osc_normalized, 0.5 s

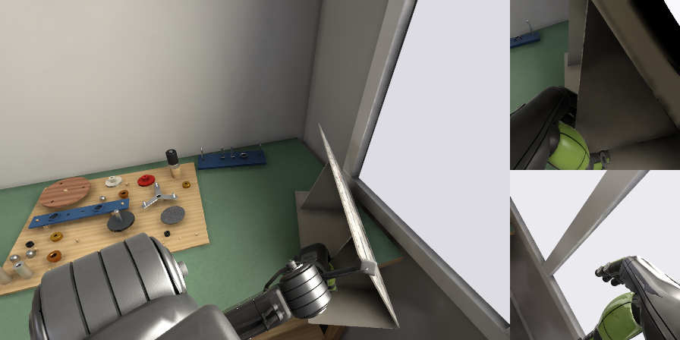R 404 -211 383, 0 0 -100, 98 18 0, 96, tips 15 -12 123, 21 106 124, 4 106 125, -13 107 122, -28 104 102. L 402 200 44, 41 -25 -88, -56 -83 -2, 35, tips 12 -20 124, 21 -71 125, 4 -69 125, -12 -69 121, -28 -73 109. Base. Head 52 38. Camera 75 67 595, 48 62 -62, 79 -62 0

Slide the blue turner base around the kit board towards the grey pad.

[0.002, -0.002, -0.001, 0.000, 0.000, 0.000, -1.00, 0.000, 0.000, 0.000, 0.000, 0.000, 0.000, 0.000, 0.000, 0.000, 0.000, 0.000, 0.000, 0.000, 0.000, 0.000, -0.055, 0.043, -0.001, 0.036, 0.046, 0.000, 0.28, 0.006, -0.005, 0.000, 0.000, 0.000, 0.000, 0.000, -0.010, 0.000, 0.000, 0.000, 0.000, 0.000, 0.000, 0.000, 0.000, 0.000, 0.000, 0.000, 0.000]
